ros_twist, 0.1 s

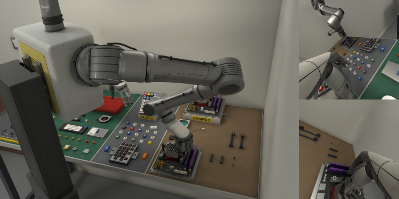R 383 -262 66, 0 -2 -100, 5 -100 2, 2, tips 17 36 122, 19 62 124, 7 47 79, -11 44 71. L 378 192 133, 0 0 -100, -14 99 0, 104, tips 9 10 133, 25 -112 135, 7 -113 135, -11 -113 131. Base. Camera -307 -903 880, 54 67 -51, 75 -66 -7

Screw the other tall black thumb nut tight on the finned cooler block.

right_twist: {linear: {x: 0.000, y: 0.000, z: 0.000}, angular: {x: -0.04, y: 0.00, z: -0.95}}
right_gripper: {position: 0.000}
right_thumb: {thumb_x: 0.002, thumb_y: 0.028, thumb_z: -0.008}
right_index: {index_x: 0.004, index_y: -0.023, index_z: -0.012}
right_middle: {middle_x: 0.000, middle_y: 0.000, middle_z: 0.000}
right_ring: {ring_x: 0.000, ring_y: 0.000, ring_z: 0.000}
left_twist: {linear: {x: 0.000, y: 0.000, z: 0.000}, angular: {x: 0.00, y: 0.00, z: 0.00}}
left_gripper: {position: 0.104}
left_thumb: {thumb_x: 0.000, thumb_y: 0.000, thumb_z: 0.000}
left_index: {index_x: 0.000, index_y: 0.000, index_z: 0.000}
left_middle: {middle_x: 0.000, middle_y: 0.000, middle_z: 0.000}
left_ring: {ring_x: 0.000, ring_y: 0.000, ring_z: 0.000}
cmd_vel: {linear: {x: 0.000, y: 0.000}, angular: {z: 0.00}}
